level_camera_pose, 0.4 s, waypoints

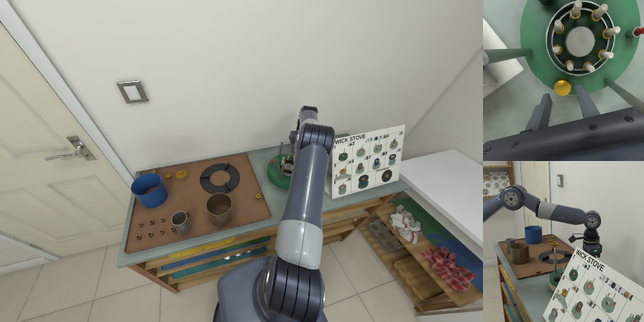R 303 633 699, 0 100 -1, -100 0 -1, 42. Base. Head -16 45. Camera 747, 0 71 70, 100 0 0
R576658425500600499400500499042 B500500500 E500500

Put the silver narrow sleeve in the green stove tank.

R562646419500600499402500480076 B499500500 E502500
